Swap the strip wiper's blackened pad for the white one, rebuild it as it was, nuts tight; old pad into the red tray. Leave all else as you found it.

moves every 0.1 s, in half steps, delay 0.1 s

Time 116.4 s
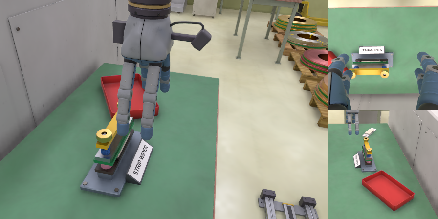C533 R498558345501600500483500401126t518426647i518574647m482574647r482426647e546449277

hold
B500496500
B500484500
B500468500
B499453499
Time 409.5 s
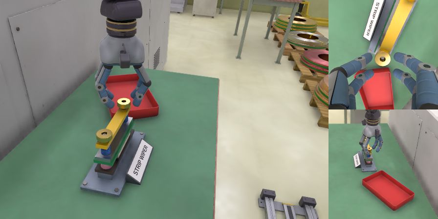C533 R483576380500600500401500485040t519472647i518528647m482527646r482472647e537458326

R518500496500610500500
R515500494500610500500
R513500492498608500500
R511500489498608500500
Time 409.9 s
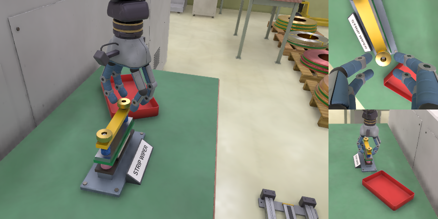C533 R486576379500600500424500566040t519472647i518528647m482527646r482472647e539456325

R509500491500586500500
R505500493500546500500
hold
hold
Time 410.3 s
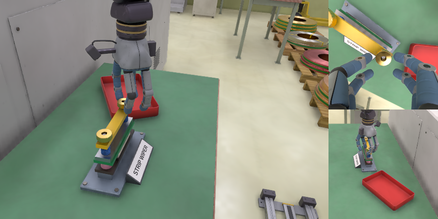C533 R487576378500600500456500590040t519472647i518528647m482527646r482472647e540456324

Rt500502500i500498500m500499500r500502500
Rt500505500i500495500m500495500r500505500
Rt500505500
Rt500505500i500495500m500495500r500505500
Rt500505500i500495500m500495500r500505500
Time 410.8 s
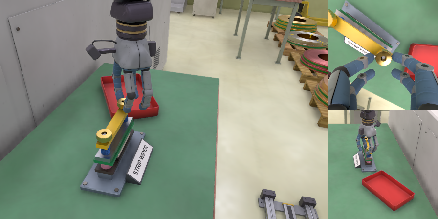C533 R487576378500600500455500589030t519477647i518524647m482523646r482476647e540456324

Rt500505500i500495500m500495500r500505500
Rt500502499i500496499m500497499r500504499
Rt500506497i500489496m500492497r500508497
Rt500510496i500483494m500487495r500513495
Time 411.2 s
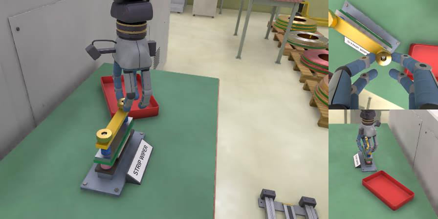C533 R487576378500600500455500589026t519479646i518522647m482518646r482482646e540456324

Rt500511496i500483494m500488495r500513495
R500500500t500512497i500482494m500490497r500510497
R498500502500492500500t500512496
R498500502500478500500
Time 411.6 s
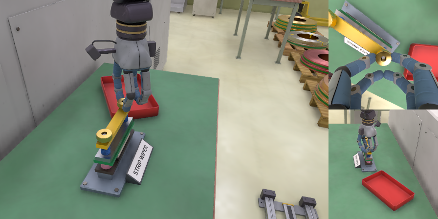C533 R487576378500600500453500589024t519480646i518521646m482507642r482493642e540456324

R496500504500458500500t500511496i500484494m500499499r500501499
R493500507500438500500t500509497i500486495m500501500r500499500
R489500509502416500500t499508497i500488496m500503501r500497501
R487500510502398500500t499507498i500489497m500503502
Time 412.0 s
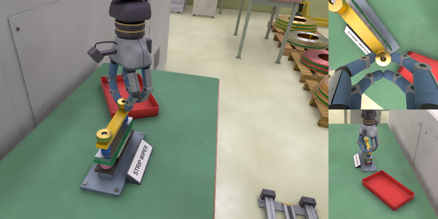C533 R486576379500600500428500569024t519481646i518521646m482507642r482492642e539456325

R487500508502390500500
R485500508500388500500
R484500502500386500500t499507498i500491497m500502500r500498501
R482498500502386502500m500501500
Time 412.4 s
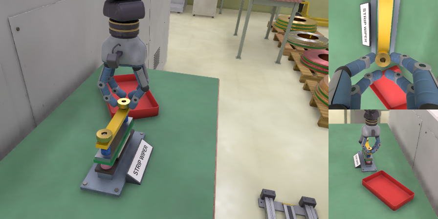C533 R483576380500600499400500501024t519480647i518520646m482510644r482491643e537458326

R484498498502388502500m500501500
R485500492502388500500t499505498i500494498m500504501r500496501
R485500490502386500500t499506498i501493499m500502501r500498501
R488500485500386500500t500507497i501492498r500499500
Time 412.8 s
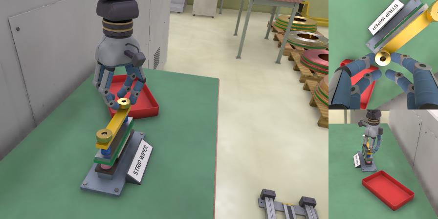C533 R480576378500600500437501423025t519479647i518520646m482513644r482487644e535458325

R492500485500388502500t500511496i501489496m500496498r500504498
R494500485500388502500t500514495i501485494m500492496r500508496
R498498482502388500500m500492497r500508497
R498500484502390500500
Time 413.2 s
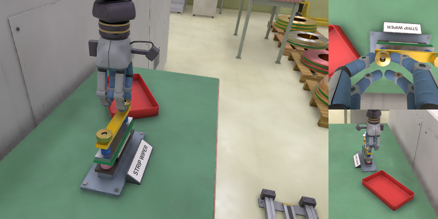C533 R479576376500600500500500400024t520480647i518520646m482508642r482492642e535458324

R504500485500406500500t499511497i501487496m500500501r500500501
R505500489500430500500t499511496i501486496
R501500492500460500500i501486496
Rt499509496i501488496m500501500r500499500
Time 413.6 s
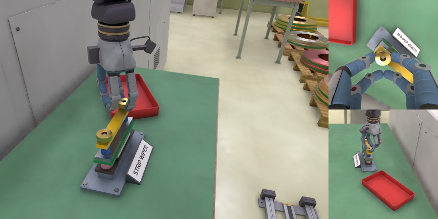C533 R480576373500600500556500417024t519480647i518520646m482507643r482492643e536457323

Rt499508497i501491497m500503501r500497501
Rt499507498i501492498m500504501r500496501
Rt499506499i501494499m500503501r500497501
R500500500500508500500t500502500i500498500m500499500r500501500
R498500502500514500500t501500500i500500499m500498499r500502499
